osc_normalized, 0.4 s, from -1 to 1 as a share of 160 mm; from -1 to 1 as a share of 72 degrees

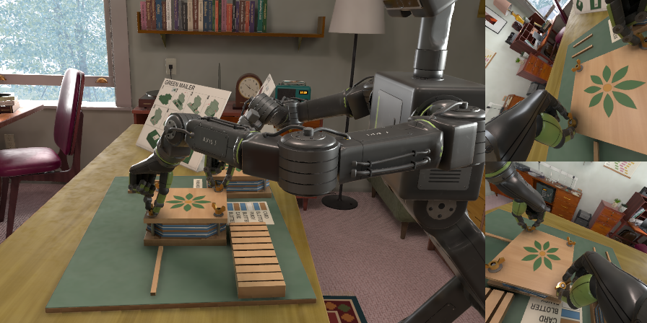R 488 -83 106, 3 28 -96, 99 -12 0, 7, tips 16 31 125, 15 62 125, 6 44 75, -10 40 66, -21 39 59. L 632 74 103, 15 12 -98, -65 76 0, 7, tips 15 -31 124, 15 -62 125, 7 -43 74, -9 -40 66, -21 -39 60. Base. Camera 447 991 508, -2 -95 -31, -100 1 2

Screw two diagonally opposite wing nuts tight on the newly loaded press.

[0.000, 0.004, 0.064, -0.140, -0.050, 0.608, 0.86, -0.008, 0.000, 0.000, 0.000, 0.000, 0.000, 0.000, 0.000, 0.000, 0.000, 0.000, 0.000, 0.000, 0.000, 0.000, 0.001, -0.002, 0.000, 0.000, 0.000, 0.000, 0.88, 0.000, 0.000, 0.000, 0.000, 0.000, 0.000, 0.000, 0.000, 0.000, 0.000, 0.000, 0.000, 0.000, 0.000, 0.000, 0.000, 0.000, 0.000]
